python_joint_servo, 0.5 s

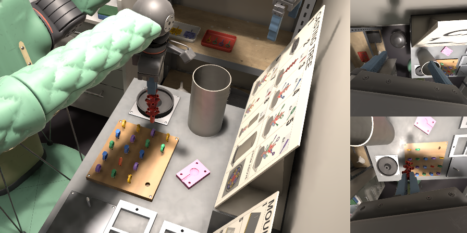R joints 124 18 -94 113 -58 85 -115, 534 130 208, 0 0 -100, 45 -89 0, 8. L joints 145 53 -124 94 120 -100 34, 722 416 321, 0 0 -100, 0 -100 0, 110. Torso joints 461. Camera 950 -413 899, -35 55 -76, 81 58 5
right.servo_j([2.158, 0.312, -1.636, 1.964, -1.014, 1.477, -2.001])
right.gripper.move(0.008)
left.servo_j([2.524, 0.933, -2.170, 1.647, 2.100, -1.743, 0.594])
left.gripper.move(0.110)
torso.move(0.461)

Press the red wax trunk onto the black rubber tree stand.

right.servo_j([2.119, 0.123, -1.561, 1.937, -1.042, 1.450, -2.131])
right.gripper.move(0.006)
left.servo_j([2.524, 0.930, -2.170, 1.647, 2.101, -1.743, 0.596])
